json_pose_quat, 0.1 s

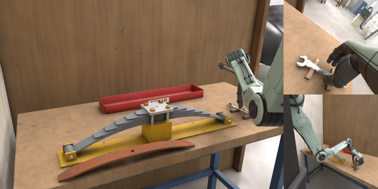R 303 -521 58, 3 -1 -100, -53 -85 -1, 41, tips 19 26 149, 31 86 150, 8 86 150, -14 48 80. Base. Camera 85 653 516, 53 -77 -35, -82 -57 0
{"arm": {"position": [0.303, -0.521, 0.058], "rotation": [0.002, 0.961, -0.276, 0.015], "gripper": 0.041, "thumb": [0.019, 0.026, 0.149], "index": [0.031, 0.086, 0.150], "middle": [0.008, 0.086, 0.150], "ring": [-0.014, 0.048, 0.080]}, "base": [0.000, 0.000, 0.000]}

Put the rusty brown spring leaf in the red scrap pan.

{"arm": {"position": [0.304, -0.519, 0.068], "rotation": [0.001, 0.962, -0.271, 0.015], "gripper": 0.042, "index": [0.031, 0.088, 0.150], "middle": [0.008, 0.087, 0.150]}, "base": [0.000, 0.000, -0.001]}
